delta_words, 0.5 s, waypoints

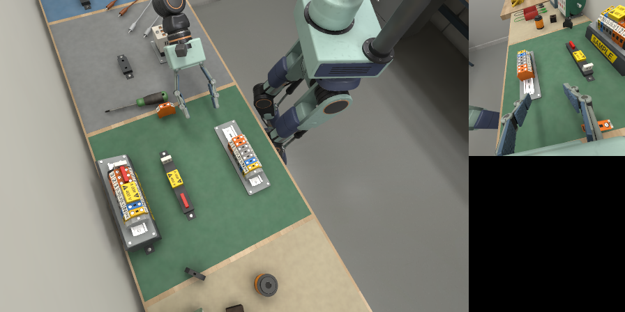R -38 707 454, 30 71 -64, -91 0 -42, 80. Base. Camera 803, 8 92 39, 100 -9 0

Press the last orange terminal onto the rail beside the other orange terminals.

R left 132 down 10 away 67 tipaway 6 cw 1 tipleft 3 B500500500
